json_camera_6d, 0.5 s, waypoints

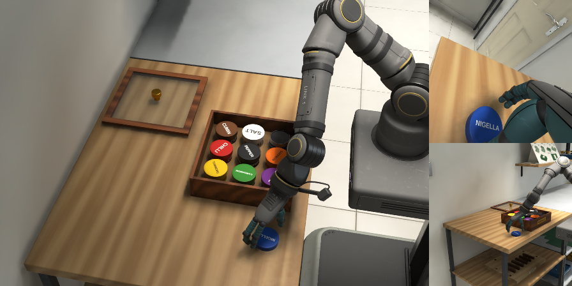R 116 201 1249, 1 70 72, -79 45 -42, 75, tips 12 -4 105, 18 83 105, 3 83 106. Base. Camera 1887, -1 -70 -72
{"arm": {"position": [0.116, 0.201, 1.249], "rotation": [0.614, 0.563, -0.553, -0.789, 0.445, -0.423], "gripper": 0.075, "thumb": [0.012, -0.004, 0.105], "index": [0.018, 0.083, 0.105], "middle": [0.003, 0.083, 0.106]}, "base": [0.000, 0.000, 0.000]}

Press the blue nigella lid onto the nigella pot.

{"arm": {"position": [0.115, 0.213, 1.264], "rotation": [0.615, 0.563, -0.553, -0.789, 0.446, -0.423], "gripper": 0.064, "thumb": [0.012, 0.001, 0.105], "index": [0.018, 0.074, 0.105], "middle": [0.003, 0.077, 0.106]}, "base": [0.000, 0.000, 0.000]}
